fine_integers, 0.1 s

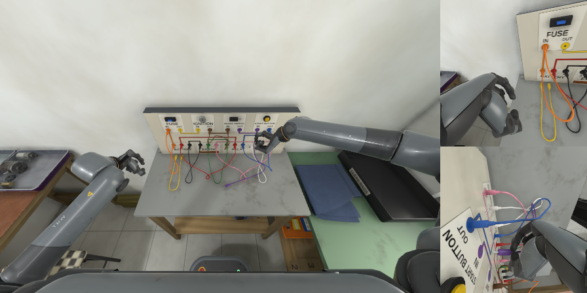R 620 -163 186, 56 78 -29, -37 -8 -93, 0, tips 16 38 107, 24 52 109, 6 44 69, -13 41 62. L 471 328 167, 12 -37 -92, -82 -56 12, 11, tips 17 -27 108, 26 -66 109, 6 -44 75, -13 -40 66. Base. Head 0 49. Camera 128 0 698, 66 0 -75, 0 -100 0
62045,-16324,18648,-16957,7922,-2562,0,1649,3753,10740,2440,5234,10899,560,4416,6879,-1325,4063,6164,47110,32788,16695,25186,-12958,4065,1094,1725,-2734,10758,2566,-6555,10874,560,-4400,7505,-1312,-4037,6642,0,0,0,23,8504

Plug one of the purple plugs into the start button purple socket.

62883,-16154,18530,-16945,8003,-2197,0,1832,4168,10538,2440,4826,10684,560,4416,6803,-1335,4060,6173,47113,32790,16684,25186,-12956,4062,1137,1716,-2729,10758,2539,-6569,10883,560,-4404,7532,-1353,-4067,6591,-1,0,-1,43,8508
